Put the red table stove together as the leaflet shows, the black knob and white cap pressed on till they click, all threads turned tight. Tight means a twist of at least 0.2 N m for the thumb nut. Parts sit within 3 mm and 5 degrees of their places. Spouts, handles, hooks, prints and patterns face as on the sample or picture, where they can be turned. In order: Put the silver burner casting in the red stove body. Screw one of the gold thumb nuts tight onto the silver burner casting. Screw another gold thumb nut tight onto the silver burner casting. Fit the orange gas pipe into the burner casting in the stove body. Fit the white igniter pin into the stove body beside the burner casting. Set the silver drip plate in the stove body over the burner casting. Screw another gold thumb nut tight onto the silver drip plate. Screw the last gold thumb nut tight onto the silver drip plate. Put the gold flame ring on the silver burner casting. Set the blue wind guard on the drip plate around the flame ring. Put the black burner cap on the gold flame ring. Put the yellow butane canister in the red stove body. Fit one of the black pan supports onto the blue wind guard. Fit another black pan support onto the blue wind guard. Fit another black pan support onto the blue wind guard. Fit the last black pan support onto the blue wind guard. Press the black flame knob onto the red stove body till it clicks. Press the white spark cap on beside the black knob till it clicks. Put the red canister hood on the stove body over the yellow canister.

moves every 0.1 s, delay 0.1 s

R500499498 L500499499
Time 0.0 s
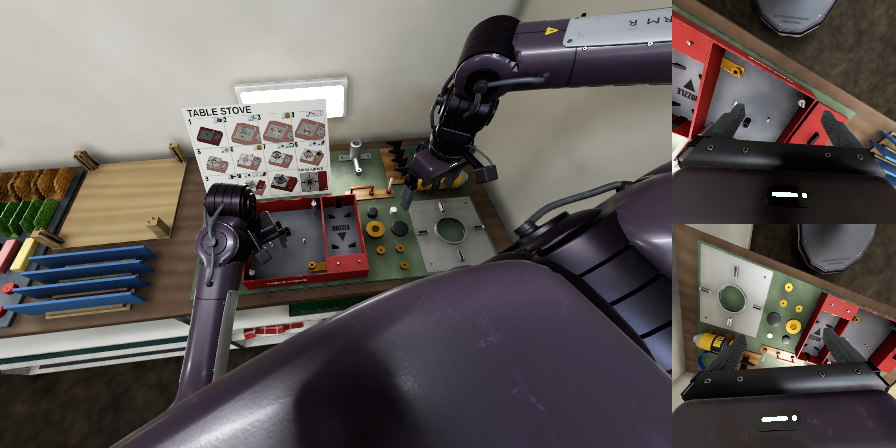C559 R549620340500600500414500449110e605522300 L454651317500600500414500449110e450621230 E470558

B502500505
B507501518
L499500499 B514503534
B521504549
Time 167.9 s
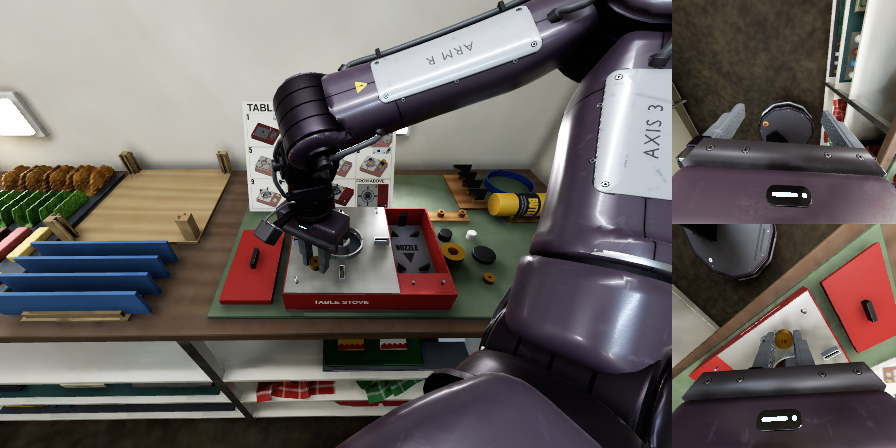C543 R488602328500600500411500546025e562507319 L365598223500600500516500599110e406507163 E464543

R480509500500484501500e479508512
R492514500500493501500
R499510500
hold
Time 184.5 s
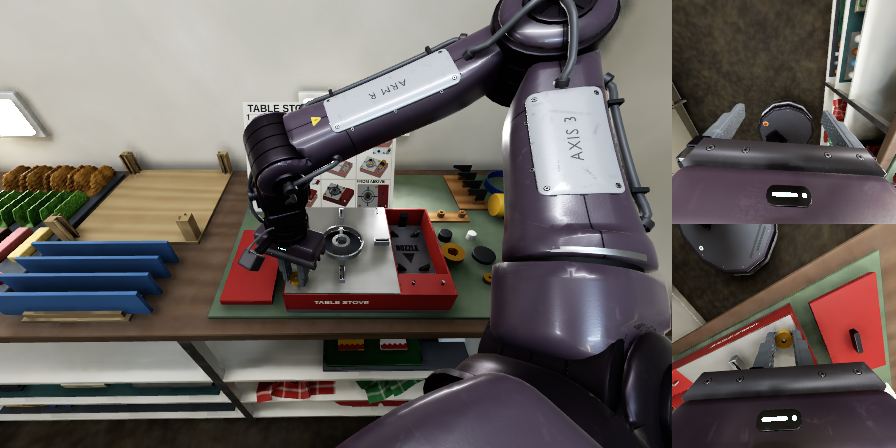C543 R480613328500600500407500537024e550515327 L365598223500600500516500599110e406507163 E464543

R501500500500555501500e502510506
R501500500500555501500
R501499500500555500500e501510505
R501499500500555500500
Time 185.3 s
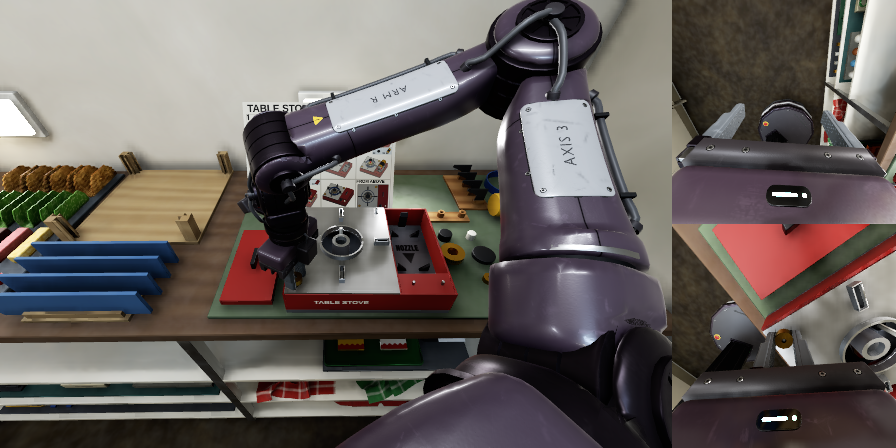C543 R480613328500600500555500583024e551519330 L365598223500600500516500599110e406507163 E464543

R502499500500555500500
R502499500500555500500
R502499500500555500500e499500500
R502499500500555500500
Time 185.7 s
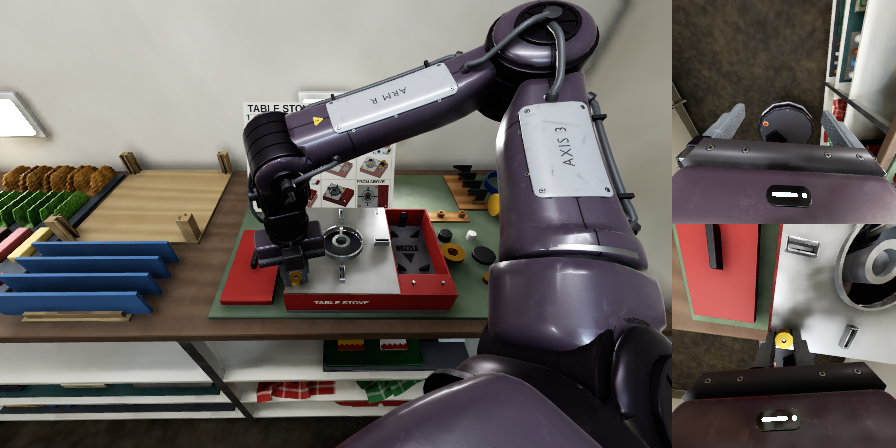C543 R480613328500600500599500515024e551520330 L365599223500600500516500599110e406507163 E464543

R502499500500555500500
R502499500500555500500
R502499500500555500500e498496498
R502499500500555500500
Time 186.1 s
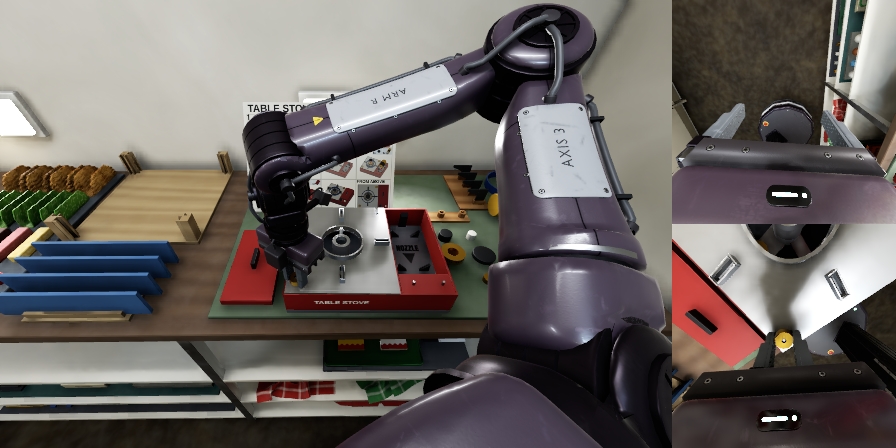C543 R480613328500600500577500436024e551521331 L365598223500600500516500599110e406507163 E464543

R502499500500555500500
R502499500500555500500e498497499
R502499500500555500500
R502499500500555500500
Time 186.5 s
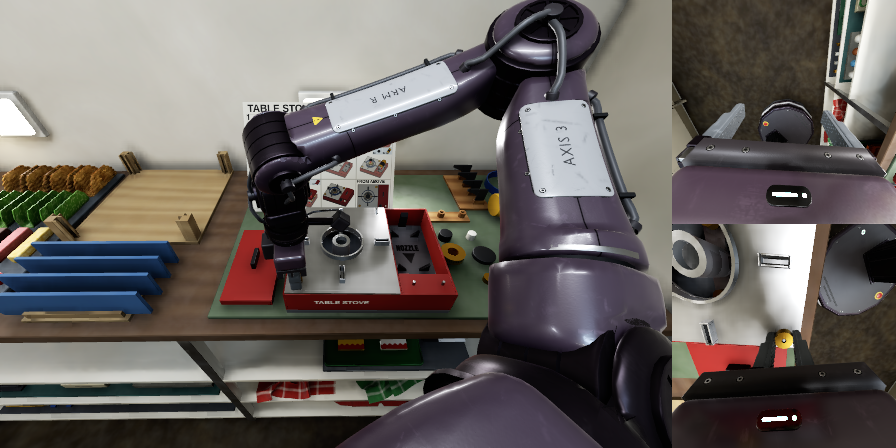C543 R480613328500600500504500400024e551519330 L365598223500600500516500599110e406507163 E464543

R502499500500554500500e500501501
R502499500500550500510e499497499
R502499500500531500508
hold
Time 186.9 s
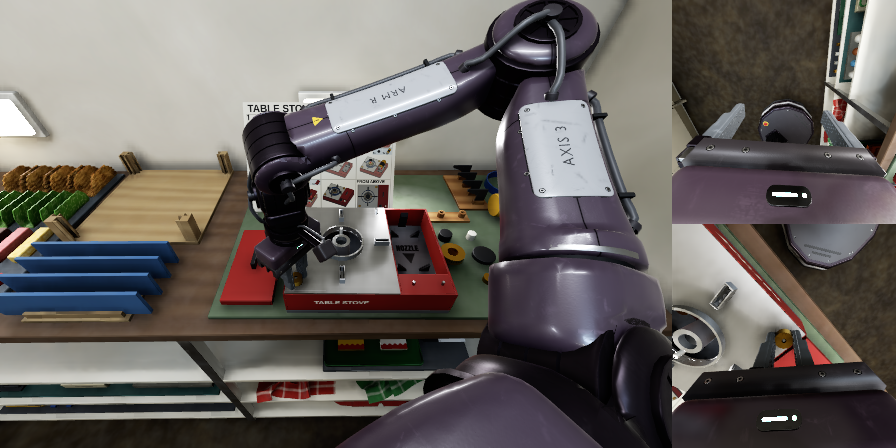C543 R480613328500600500434500425024e551519330 L365598223500600500516500599110e406507163 E464543

hold
hold
hold
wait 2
R501499499500476501500
